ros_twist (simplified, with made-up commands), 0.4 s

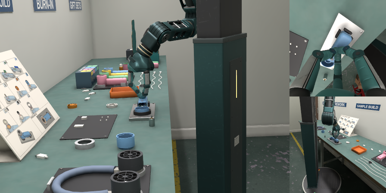R 153 117 64, 2 2 -100, -86 -51 -2, 0, tips 0 -4 152, 6 4 151, -6 4 152. Base. Camera -670 1327 379, 54 -81 -21, -84 -55 -5

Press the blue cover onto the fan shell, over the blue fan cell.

twist: {linear: {x: 0.000, y: 0.000, z: 0.015}, angular: {x: 0.00, y: 0.00, z: 0.00}}
gripper: {position: 0.024}
thumb: {thumb_x: 0.000, thumb_y: 0.000, thumb_z: 0.000}
index: {index_x: 0.000, index_y: 0.000, index_z: 0.000}
middle: {middle_x: 0.000, middle_y: 0.000, middle_z: 0.000}
cmd_vel: {linear: {x: 0.000, y: 0.000}, angular: {z: 0.000}}
